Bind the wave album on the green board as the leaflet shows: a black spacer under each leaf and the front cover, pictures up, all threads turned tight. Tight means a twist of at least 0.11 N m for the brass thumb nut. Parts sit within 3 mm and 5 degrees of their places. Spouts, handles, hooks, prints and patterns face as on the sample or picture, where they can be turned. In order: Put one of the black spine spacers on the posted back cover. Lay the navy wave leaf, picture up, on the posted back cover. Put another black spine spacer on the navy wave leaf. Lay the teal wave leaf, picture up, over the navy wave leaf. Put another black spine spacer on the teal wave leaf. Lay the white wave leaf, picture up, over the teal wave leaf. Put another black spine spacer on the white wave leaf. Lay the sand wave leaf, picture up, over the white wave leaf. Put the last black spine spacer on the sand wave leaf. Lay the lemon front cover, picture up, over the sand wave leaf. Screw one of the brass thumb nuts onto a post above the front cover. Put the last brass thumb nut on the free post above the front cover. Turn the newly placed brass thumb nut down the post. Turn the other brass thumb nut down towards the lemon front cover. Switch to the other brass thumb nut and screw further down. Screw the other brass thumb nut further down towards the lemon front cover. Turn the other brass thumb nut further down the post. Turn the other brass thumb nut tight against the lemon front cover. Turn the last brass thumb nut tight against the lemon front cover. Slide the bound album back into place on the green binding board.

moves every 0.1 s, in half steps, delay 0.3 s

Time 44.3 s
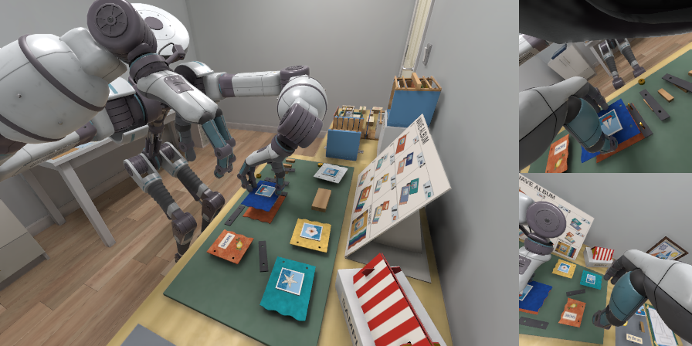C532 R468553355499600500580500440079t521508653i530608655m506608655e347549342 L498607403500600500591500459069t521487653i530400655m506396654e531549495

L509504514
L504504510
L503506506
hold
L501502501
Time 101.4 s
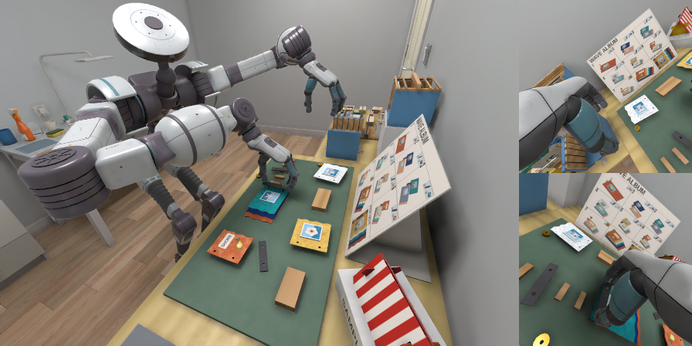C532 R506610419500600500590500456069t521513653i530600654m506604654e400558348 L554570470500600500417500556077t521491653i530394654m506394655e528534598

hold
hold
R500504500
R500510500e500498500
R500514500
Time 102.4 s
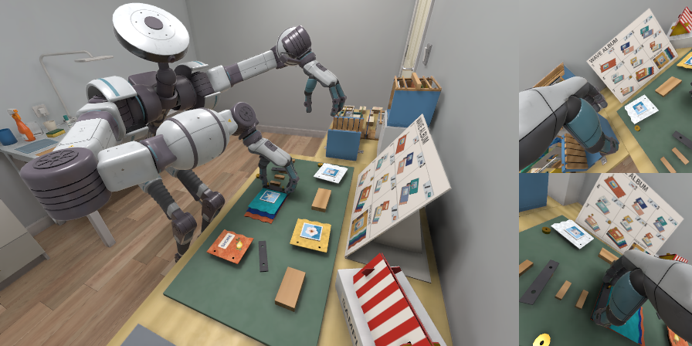C532 R507614419500600500590500456069t521513653i530600654m506604654e400559348 L554570470500600500417500556077t521491653i530394654m506394655e528534598

Rt501511500i499494500m500496500
Rt500505500i499499500m500499500
Rt500499500i500505500m500502500
Rt500496500i500506500m500503500
Ri500506500
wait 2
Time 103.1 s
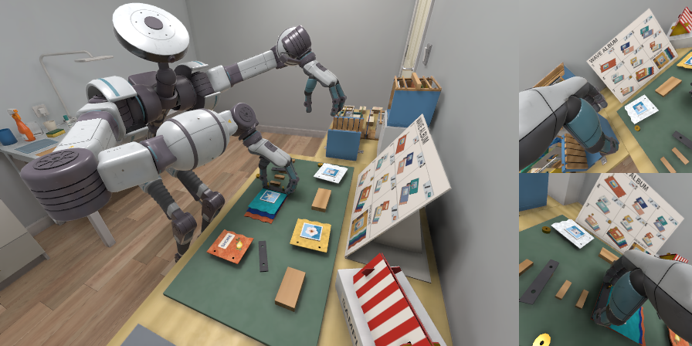C532 R507614419500600500590500456070t521513653i530602655m506605654e400559348 L554570470500600500417500556077t521491653i530394654m506394655e528534598

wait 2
R500498500
R500492500
R500486500
R500482500
R500476500
R500474500
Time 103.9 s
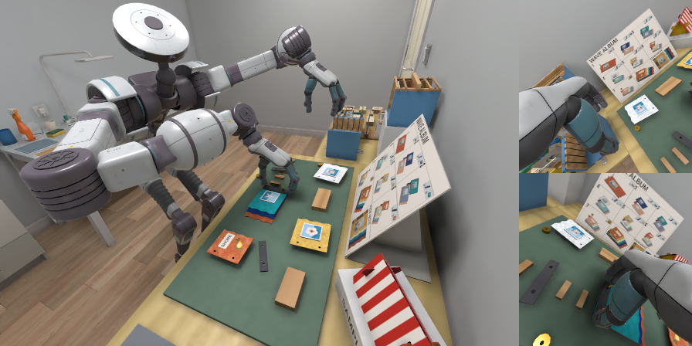C532 R507613419500600500590500456077t521509653i530607655m506607654e400559348 L554570470500600500417500556077t521491653i530394654m506394655e528534598

R500474500
R500480500
R500484500
R500492500
hold
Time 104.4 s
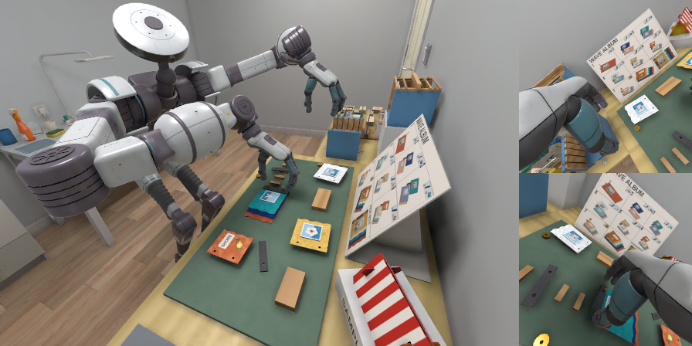C532 R507608419500600500590500456077t521509653i530607655m506607654e400556348 L554570470500600500417500556077t521491653i530394654m506394655e528534598

hold
R496494493500498500500e493490499 L500508494
R490490484500496500500e479490493 L501518487
R480480469500490500500e453488485 L503536475
R467472454500486500500e428486479 L504550462
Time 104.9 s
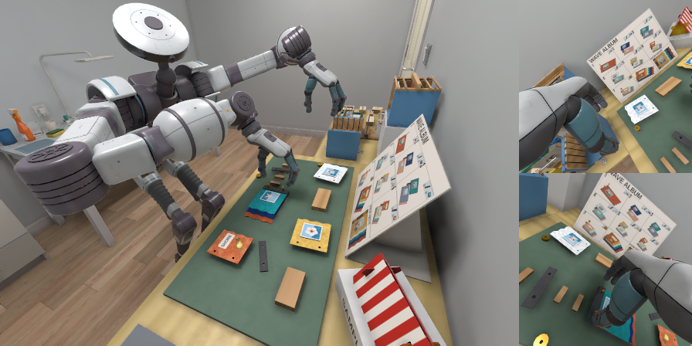C532 R506606419500600500590500456077t521509653i530607655m506607654e400555348 L554570470500600500417500556077t521491653i530394654m506394655e528534598

R456460434500480500500e401484475 L505572446
R447452422503476500500e387488478 L507584436
R442448414503474500500e377488482 L507594433
R439446411503472500500e375486489 L505588435
R437448410501470501500 L505578443
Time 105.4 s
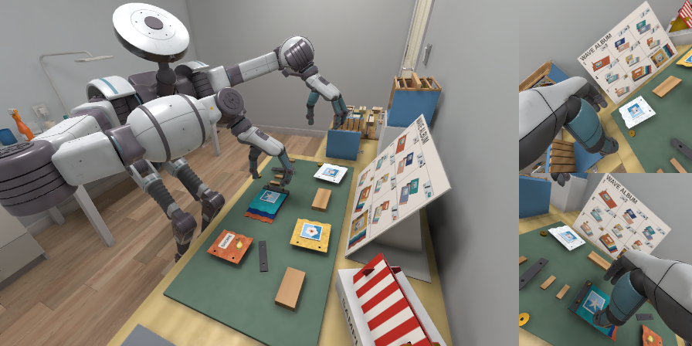C532 R499599408500600499595499468077t521509653i530607655m506607654e387552344 L555582461500600501417500556077t521491653i530394654m506394655e531535592

R436450408501470501500 L504568453497498500500
R436454406503470500500 L504554462
R434460404504470501500e404498509 L504542470
R434466404503470503500 L503528480e506506477
R432470404501470501500 L501516487
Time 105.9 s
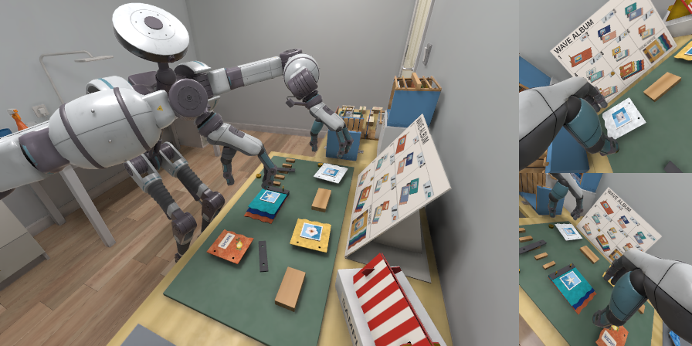C532 R484585385501600499600499492077t521509653i530607655m506607654e356550341 L557602447500600501416499555077t521491653i530394654m506394655e537541577

R433474403500468500500 L501506493
R432478401501468501500
R432478401501468501500 L500500500
R433480403501468501500e466502509
R437482407501470501500e480496506
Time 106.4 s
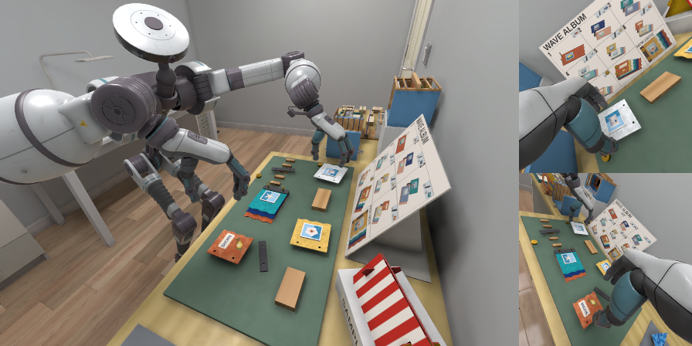C532 R467577360501600500598499519077t521509653i530607655m506607654e334551343 L557608443500600500416500555077t521491653i530394654m506394655e539543572

R443480413501472501500e492496503
R449484424500476503500e496498501
R456486434499478501500
R464488448499482501500
R473492459500488503500
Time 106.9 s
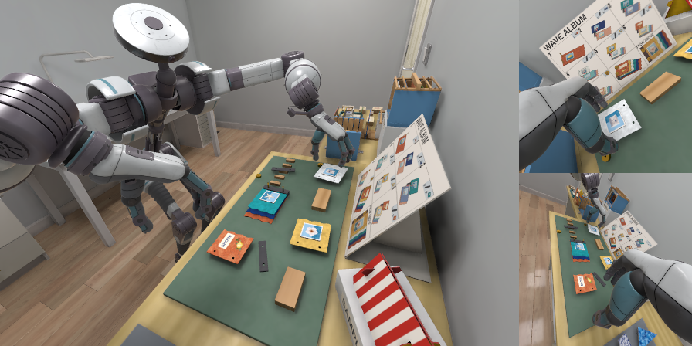C532 R452572335501600501590499544077t521509653i530607655m506607654e326552345 L557608443500600500416500555077t521491653i530394654m506394655e539543572

R484496473500492503500
R491498483
R496498493499498501500
hold
R500500500
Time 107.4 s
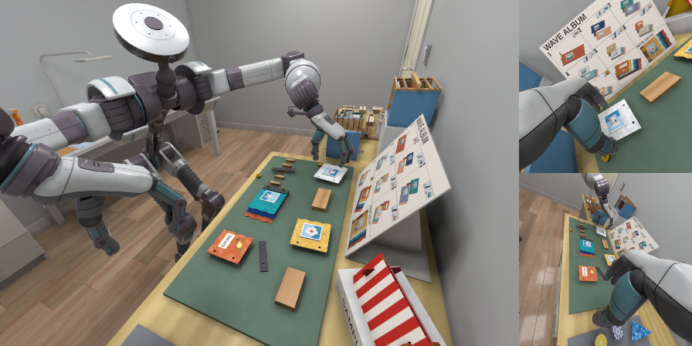C532 R444570324501600501584499554077t521509653i530607655m506607654e327552345 L557608443500600500416500555077t521491653i530394654m506394655e539543572

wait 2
R500500500
L501502496
L504506490
L506512483
L507522479500502500500
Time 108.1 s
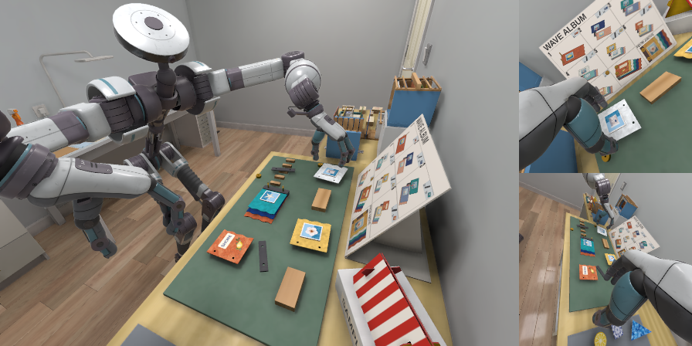C532 R444570324500600500584500554077t521509653i530607655m506607654e327552345 L557608443500600500416500555077t521491653i530394654m506394655e539543572

L506526480
L504528487
L501524496
L500522500
L500516500e500500497
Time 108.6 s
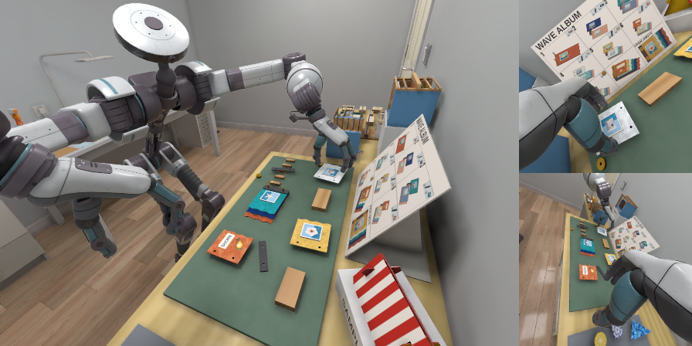C532 R444570323500600500584500554077t521509653i530607655m506607654e327552345 L559612439500600500417500556077t521491653i530394654m506394655e540545568

L500512500
L500506500
hold
Lt501499500
hold
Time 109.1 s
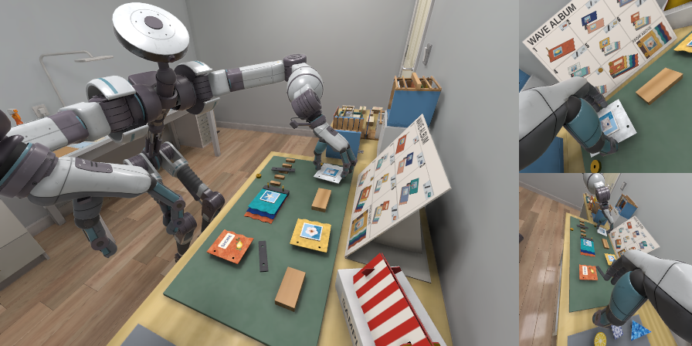C532 R444569324500600500584500554077t521509653i530607655m506607654e327551345 L559616438500600500417500556077t521491653i530394654m506394655e540546567

hold
Lt500496500i500504500m500503500
Lt500493500i500508500m500507500
Lt500490500i500511500m500510500
Lt500488500i500511500m500503500
Lt501500500i499500500
Lt501495500i500503500m500502500
Lt501489499i500507499m500504499
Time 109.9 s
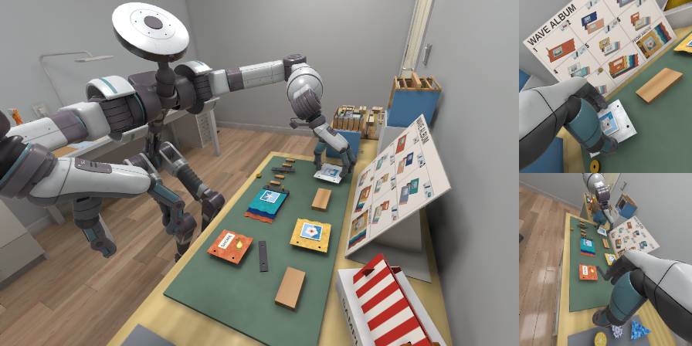C532 R444570324500600500584500554077t521509653i530607655m506607654e327551345 L559616438501600500417500556069t521488653i530400655m506397655e540546567

Lt501485499i500509499m500505499
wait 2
L501502501
L501498501
L500492500
L500484500
L500474500
L500468500
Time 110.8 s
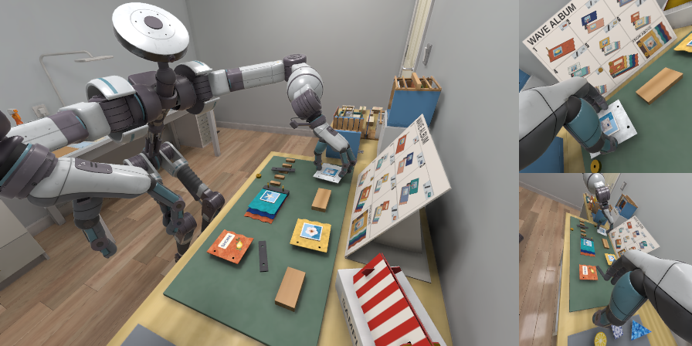C532 R444570324500600500584500554077t521509653i530607655m506607654e327551345 L559616438500600500417500556068t521488653i530402655m506396654e540546567

L500466500
L500468500
L500476500
L500484500
hold
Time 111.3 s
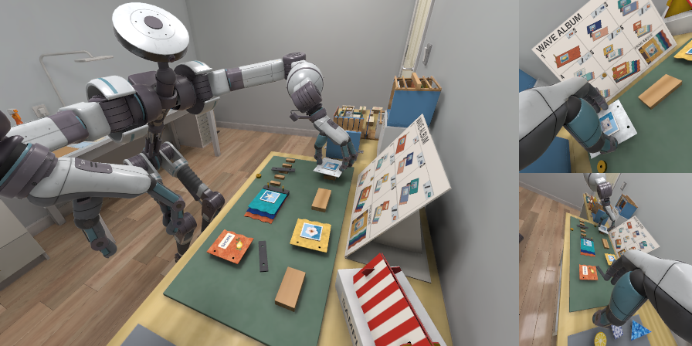C532 R444570324500600500584500554077t521509653i530607655m506607654e327551345 L559609438500600500417500556068t521488653i530402655m506396654e540544567

hold
hold
L497498500500504500500
L494496497500508500500e499490501
L489492494500514500500
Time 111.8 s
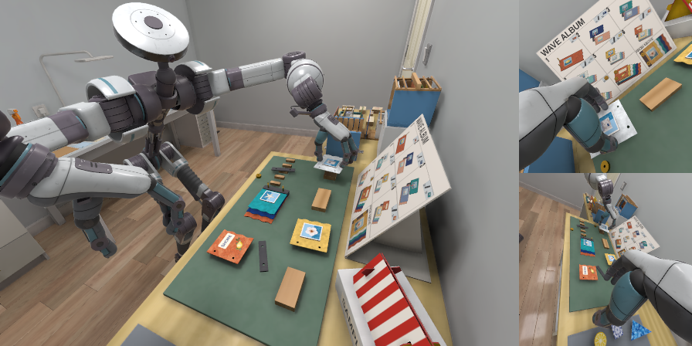C532 R444570324500600500584500554077t521509653i530607655m506607654e327551345 L559606438500600500417500556068t521487653i530402654m506396654e540543568

L483490492500522500500
L477486489500532500500
L472486486500540500500
L466486483500548500500
Re500498500 L462486479501554501500e500496503
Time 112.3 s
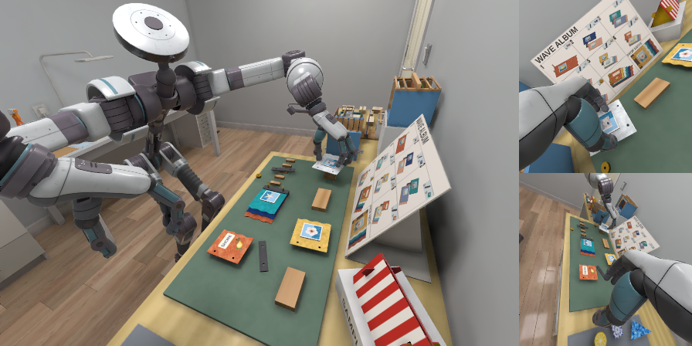C532 R444570323500600500584500554077t521509653i530607655m506607654e327552345 L556605437500600500424500565063t522484653i530409654m505393655e540542568

L460488478501558501500e500494497
L457492478499560501500e501502493
L457496478499560501500e503508489
L457500478500560503500
L459498476500560503500
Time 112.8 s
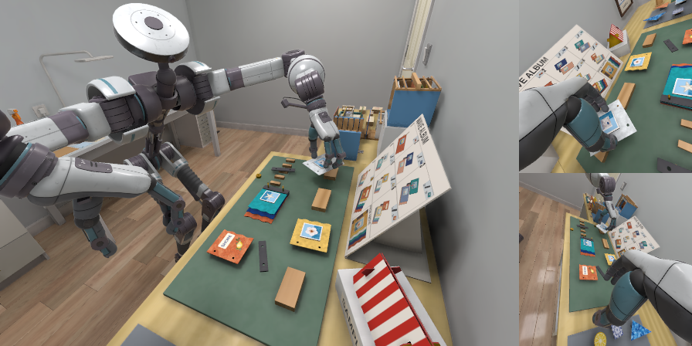C532 R444569324500600500584500554077t521509653i530607655m506607654e327551345 L547601432501600501461500592063t522484653i530409654m505393655e539541569

L457504478501560501500
L456502476501560501500
L456502476500558503500e508522452
L457502478500558503500e507518450
L459500479501560501500
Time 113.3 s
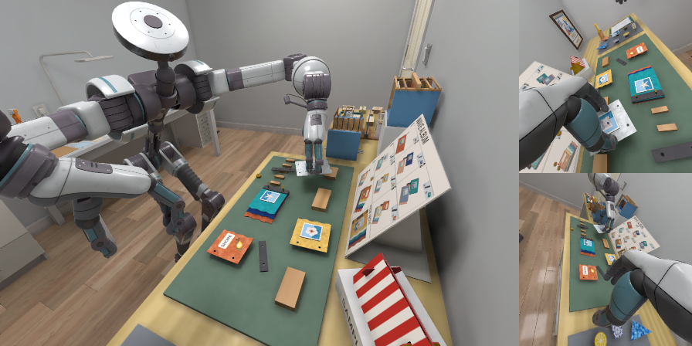C532 R444570324500600500584500554077t521509653i530607655m506607654e327550345 L537601426501600500512499599063t522484653i530409654m505393655e541545564

L457496478500560500500
L456504479501560501500
L457502478501558501500e500516426
L459500476501558501500e498510422
L459500476500558500500e495508419
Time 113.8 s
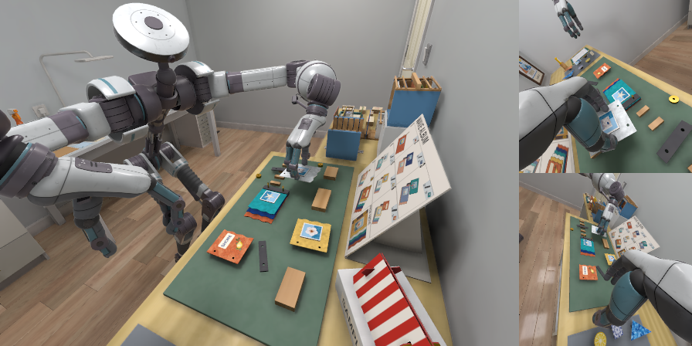C532 R444570324500600500584500554077t521509653i530607655m506607654e327551345 L526601420501600500560500580063t522484653i530409654m505393655e542550551

L457502478501560501500e491512415
L457500478501560501500e488508415
L457502478501558499500e485506415
L459508479501558499500e483506415
L460506478501556499500e478502414
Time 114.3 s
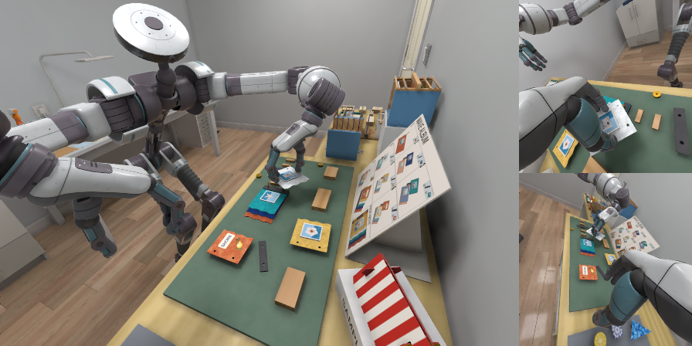C532 R444569323500600500584500554077t521509653i530607655m506607654e327551345 L516601414500600500592500539063t522484653i530409654m505393655e542554532

L463512480503552500500e478506425
L466512480501546499500e478506431
L470514485501542499500e480506444
L473514485500538500500e480504446
L476514487500532500500
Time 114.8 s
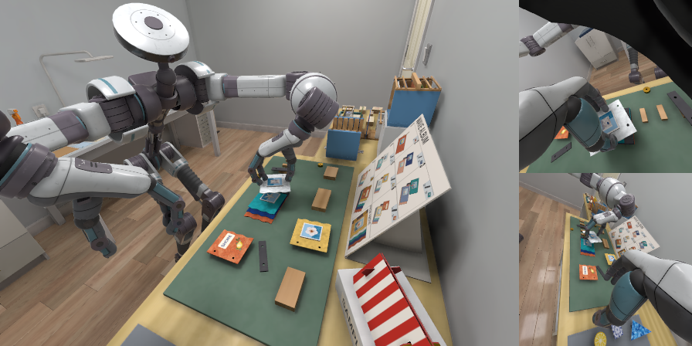C532 R444570324500600500584500554077t521509653i530607655m506607654e327551345 L506603409500600500600500491063t522484653i530409654m505393655e538556511

L480512489501526499500
L486510492501520499500
L489508494501516499500
L493506496500512500500
L494504497
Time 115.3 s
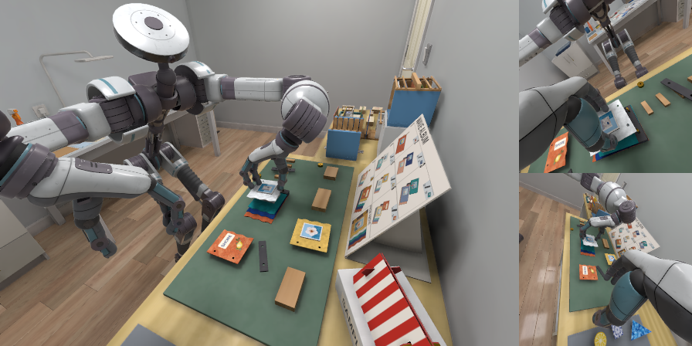C532 R444570324500600500584500554077t521509653i530607655m506607654e327551345 L500606405500600500593500462063t522484653i530409654m505393655e533557499

L497502497500502500500
hold
L500500500
hold
hold
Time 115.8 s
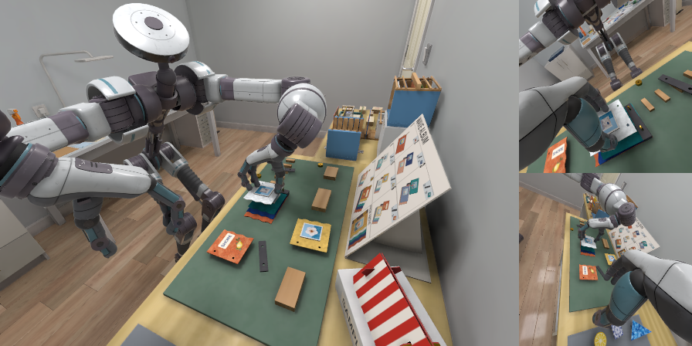C532 R444570324500600500584500554077t521509653i530607655m506607654e327551345 L498607404500600501590500456063t522484653i530409654m505393655e531558495

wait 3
L506500503
L511500506503502500500
L516502510504502499500
L516502510506502500500
L516502510506500500500e501492504
L513504507504500499500
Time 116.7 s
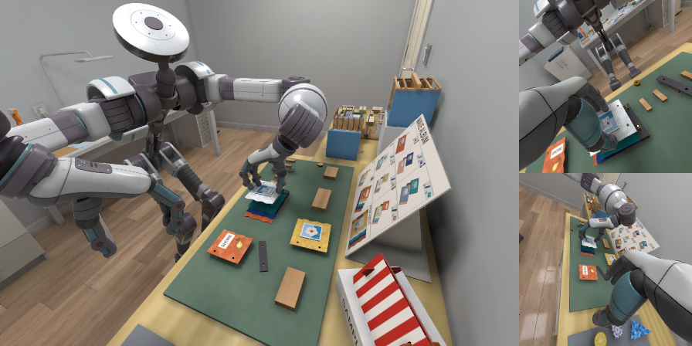C532 R444570324500600500584500554077t521509653i530607655m506607654e327551345 L500607405500600502589501455063t522484653i530409654m505393655e532558495

L511504506503500497500
L509506503
L506504503503500500500
hold
L500500500
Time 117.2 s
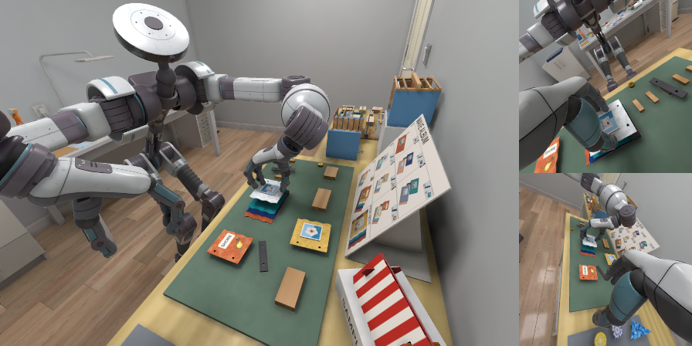C532 R444570324500600500584500554077t521509653i530607655m506607654e327551345 L503608407501600505589501455063t522484653i530409654m505393655e532557496

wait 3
L500502500
L500504500
L497506500
L497506500
L496504501
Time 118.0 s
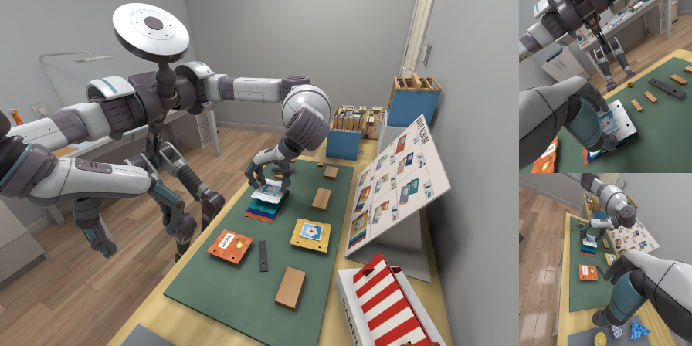C532 R444570324500600500584500554077t521509653i530607655m506607654e327551345 L503609408501600506589502455063t522484653i530409654m505393655e532558495

L499504501
L499504501
L497506500
L496504501
L497504500
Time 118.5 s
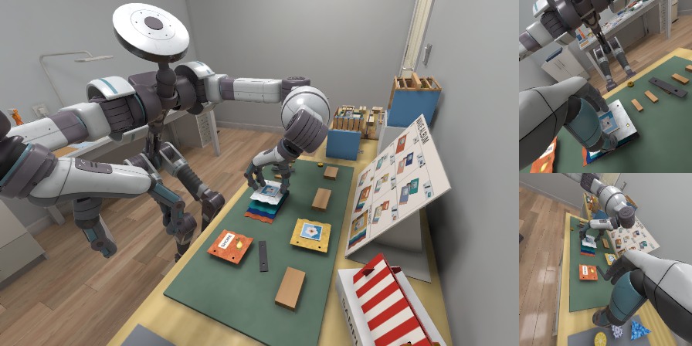C532 R444570324500600500584500554077t521509653i530607655m506607654e327551345 L503610408501600506589502455063t522484653i530409654m505393655e532559495

L499504501
L500506500
hold
L500504500
L500502500
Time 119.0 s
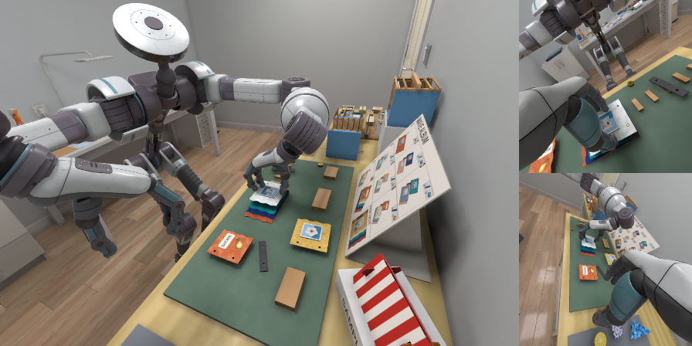C532 R444570324500600500584500554077t521509653i530607655m506607654e327551345 L502611408501600506589502455063t522484653i530409654m505393655e532559496

hold
hold
L501502501
hold
L500502500
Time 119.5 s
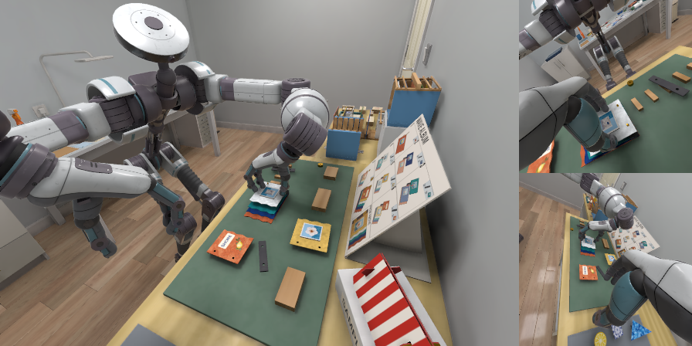C532 R444570324500600500584500554077t521509653i530607655m506607654e327551345 L502612408501600506589502455063t522484653i530409654m505393655e532560496

L497502500
L499504499
hold
L501502499
L501502499
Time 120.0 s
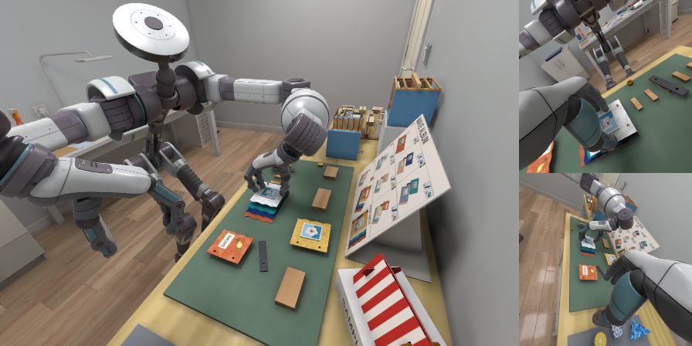C532 R444570324500600500584500554077t521509653i530607655m506607654e327551345 L502613408501600506589502455063t522484653i530409654m505393655e532560496

L501502501
L500502503
hold
L499502499
L499508499
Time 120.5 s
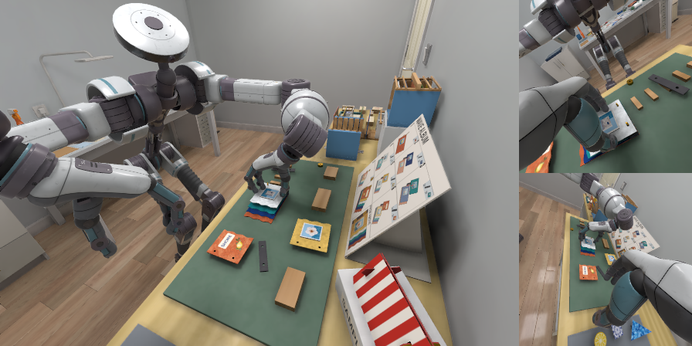C532 R444570324500600500584500554077t521509653i530607655m506607654e327551345 L502613408501600506589502455063t522484653i530409654m505393655e532561496

L499512499
L500512500
L501508499
hold
hold
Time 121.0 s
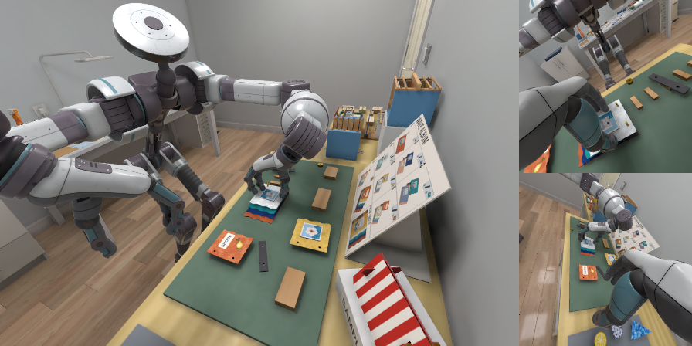C532 R444570324500600500584500554077t521509653i530607655m506607654e327551345 L502615408501600506589502455063t522484653i530409654m505393655e532562496

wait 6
Lt500494500i500497501m501507500
L500502500t499503500i500488501m501501500e500494500
Lt499511500i500481501m501496500
Lt499513500i500482500m500494500
Lt499514500i500488500
Lt500511499i500496499
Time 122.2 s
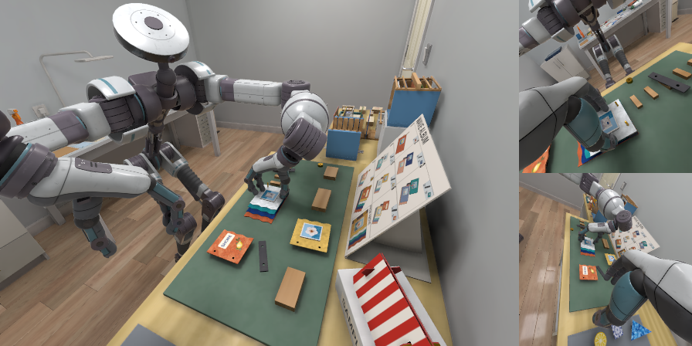C532 R444570324500600500584500554077t521509653i530607655m506607654e327551345 L502615408501600506589502455064t522484653i530405655m506393655e532562495

Lt500508499
Li500501500
L501496501m500500499
L501490501t500501500
L500480500t500499500
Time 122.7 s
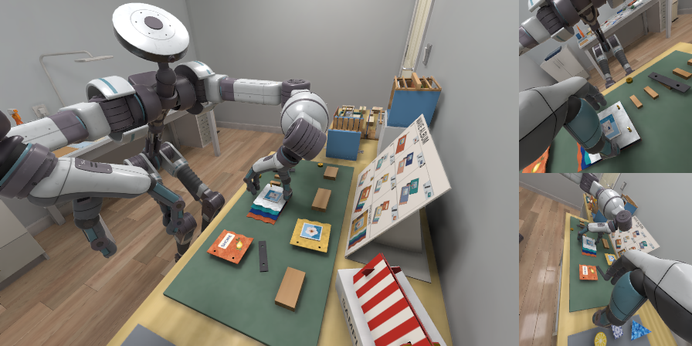C532 R444570324500600500584500554077t521509653i530607655m506607654e327551345 L502615408501600506589502455091t521499653i530387654m506387655e532561496

L499472499t500496500
L500468500
L500472500
L500480500t500498501e500484500
L500488500
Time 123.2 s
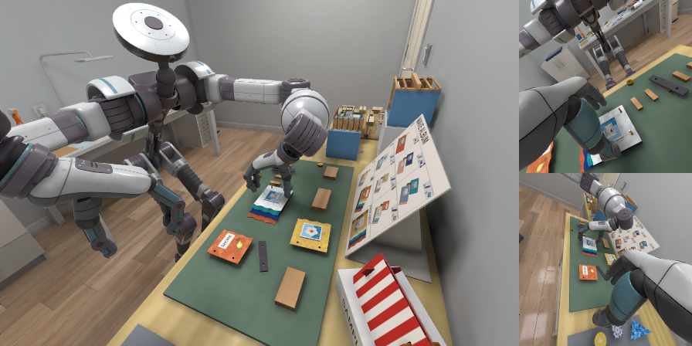C532 R444570324500600500584500554077t521509653i530607655m506607654e327551345 L502612408501600506589502455092t521500653i530388655m506387654e532560496

Lt500499500
hold
hold
hold
L499498496500496500500t500498500m500501500
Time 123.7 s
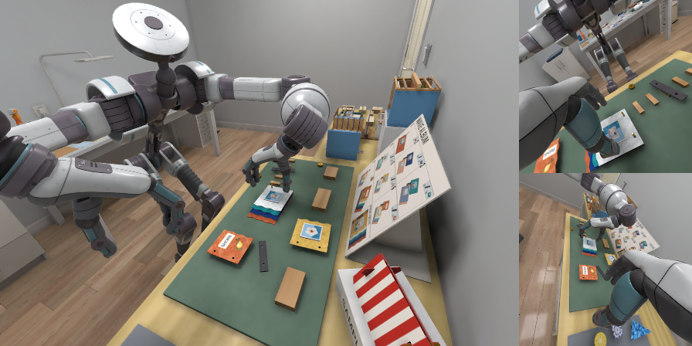C532 R444570324500600500584500554077t521509653i530607655m506607654e327551345 L502607408501600506589502455088t522496653i530388655m506387654e532557496

L497494489499488499500t500495500i500504500m500505500
L496490479499476499500t500495500
L496488470499466499500i500504500m500504500
L494486458499452499500t500496500i500501500m500501500e501490501
L490486448497442497500t500491500i500505500m500503500e504486510
L490486442497436497500t500499500i500501500m500500501e504488510
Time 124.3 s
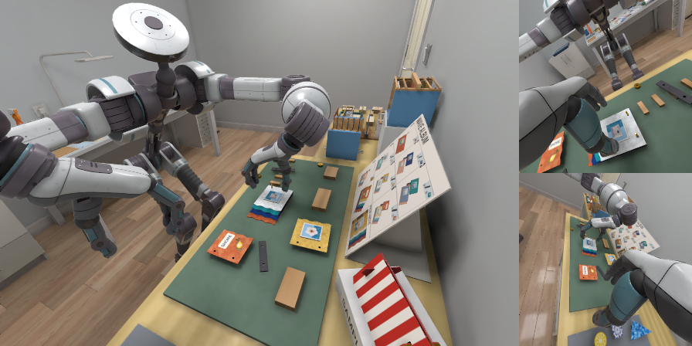C532 R444570324500600500584500554077t521509653i530607655m506607654e327551345 L502606405501600506594501465080t522492653i530391655m506392654e532557496

L490492442496434499500t500503500i500501500m500501500e507494516
L491494441496432499500i500499500e507490516
L490500439496432499500e507490518
L490498439494432497500e506484514
L490500439494432497500e506480517
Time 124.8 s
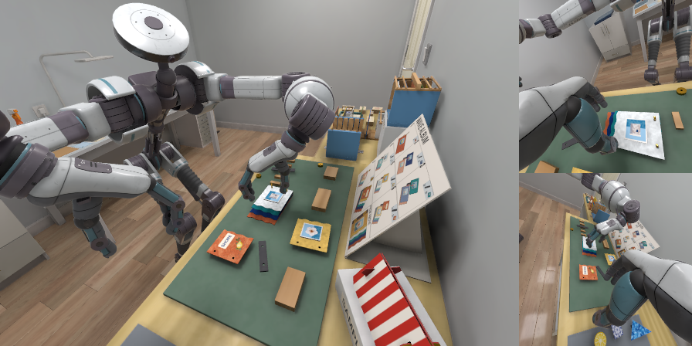C532 R444570324500600500584500554077t521509653i530607655m506607654e327551345 L500603391501600505599498517075t522489653i530394655m506393654e532554496

L488500441496432499500e503472511
L488502441494432500500e500462506
L487502439494432500500
L488504441494434497500
L487508442496436499500e482440479
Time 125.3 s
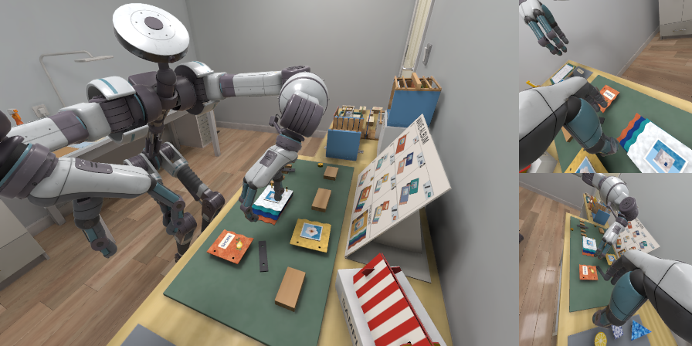C532 R444570324500600500584500554077t521509653i530607655m506607654e327551345 L498603376500600504572497570077t522491653i530394655m506394654e533549498

L490510445496440499500
L490512451496446499500
L493512459496454499500
L493512468496462499500e473456470
L496512476499470499500
